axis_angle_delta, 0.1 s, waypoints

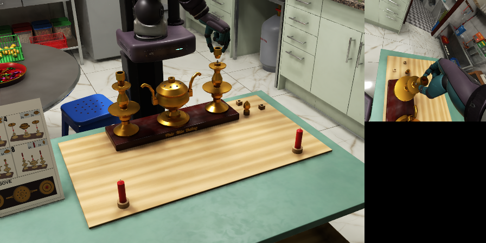R 414 133 276, 0 0 -100, 53 85 0, 13, tips 15 27 124, 16 65 125, 6 45 62, -10 42 56, -22 42 51. Base. Camera 1680 -517 809, -80 32 -50, 39 92 -3

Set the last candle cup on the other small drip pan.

position: 0.0 0.0 -0.3; rotation: -0.76 -0.17 -0.62 0.1; gripper: 0.1; thumb: 0.2 2.0 -0.6; index: 0.2 -1.8 -0.6; middle: 0.0 0.0 0.1; ring: 0.0 -0.1 0.1; little: 0.0 0.0 0.0
